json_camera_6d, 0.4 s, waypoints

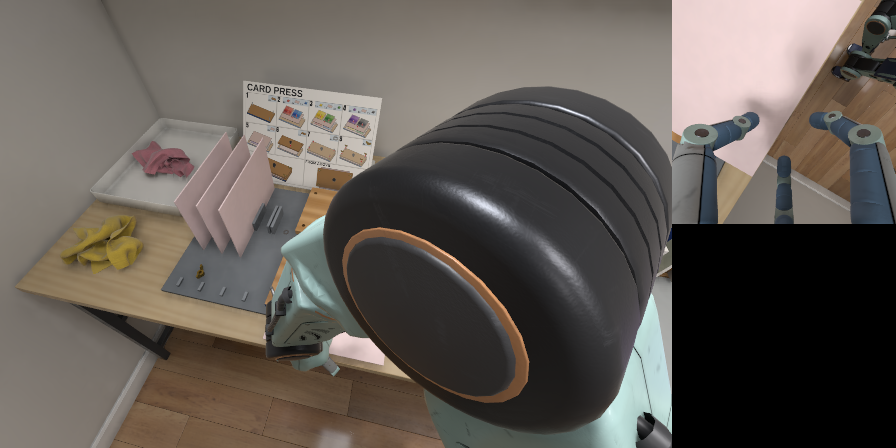R -47 258 649, 5 46 89, -23 87 -44, 65, tips 0 -40 147, 35 21 146, -35 21 147. Base. Camera 738, 0 -61 -79
{"arm": {"position": [-0.047, 0.258, 0.649], "rotation": [0.972, 0.182, -0.147, -0.229, 0.869, -0.438], "gripper": 0.065, "thumb": [0.000, -0.040, 0.147], "index": [0.035, 0.021, 0.146], "middle": [-0.035, 0.021, 0.147]}, "base": [0.000, 0.000, 0.000]}

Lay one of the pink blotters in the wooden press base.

{"arm": {"position": [-0.048, 0.258, 0.649], "rotation": [0.972, 0.181, -0.148, -0.229, 0.869, -0.438], "gripper": 0.066, "thumb": [0.000, -0.040, 0.147], "index": [0.035, 0.021, 0.147], "middle": [-0.035, 0.021, 0.147]}, "base": [0.000, -0.014, 0.000]}
